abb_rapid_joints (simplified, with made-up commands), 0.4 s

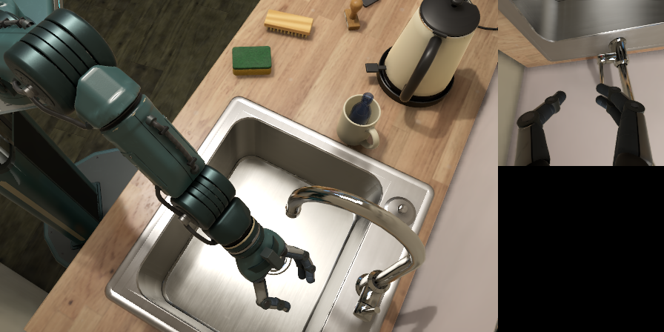R joints 63 -14 48 87 0 -1 -89, 481 -536 1101, 47 -54 -70, 76 65 1, 41, tips 0 -28 122, 10 27 123, -10 27 123. Torso joints 850. Camera 393 -616 1790, 9 40 -91, 98 -22 0
MoveAbsJ [63.1,-14.0,48.3,87.0,0.0,-0.8,-89.1], v10, fine, tool0;
g_MoveTo 40.8;
Set_thumb [0.0,-28.1,122.0];
Set_index [9.7,27.1,122.8];
Set_middle [-9.7,27.1,122.8];
Set_torso [850.0];

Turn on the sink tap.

MoveAbsJ [68.2,-22.2,68.2,70.3,-8.3,-20.2,-82.1], v200, fine, tool0;
g_MoveTo 41.3;
Set_thumb [0.0,-28.4,122.1];
Set_index [9.7,27.4,122.9];
Set_middle [-9.7,27.4,122.9];
